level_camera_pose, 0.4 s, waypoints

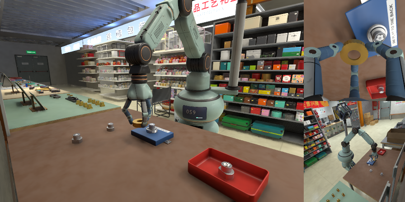R -47 198 572, 0 100 0, 99 0 -15, 50, tips 0 -33 146, 28 16 145, -29 17 146. Base. Camera 280, 0 20 98, 100 1 0
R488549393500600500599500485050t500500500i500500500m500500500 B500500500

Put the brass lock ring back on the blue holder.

R497550402500600500586500552035t500528488i465480480m535477479 B499500500
